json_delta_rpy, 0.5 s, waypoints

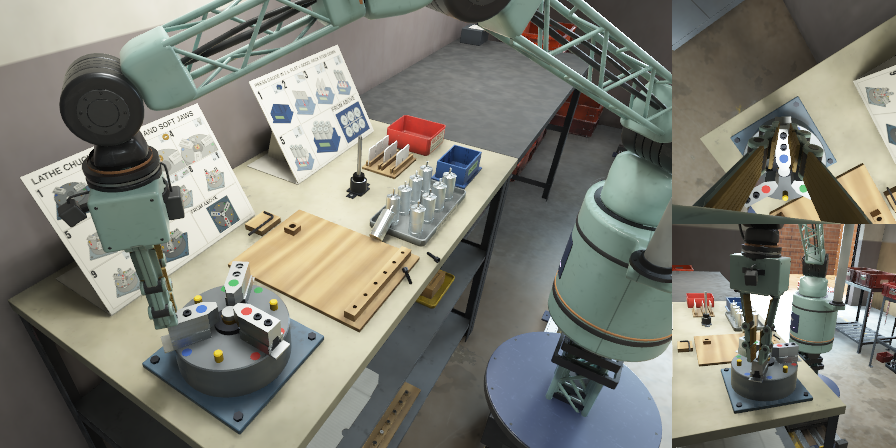R 611 840 155, 0 0 -100, 78 -63 0, 18. Base. Camera 94 1133 701, 45 -67 -58, -83 -56 1

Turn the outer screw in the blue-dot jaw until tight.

{"arm": {"position": {"x": 0.0, "y": 0.0, "z": -1.0}, "grip": 0.00}, "base": {"forward": 0.0, "left": -0.1, "turn_left": 0.0}}
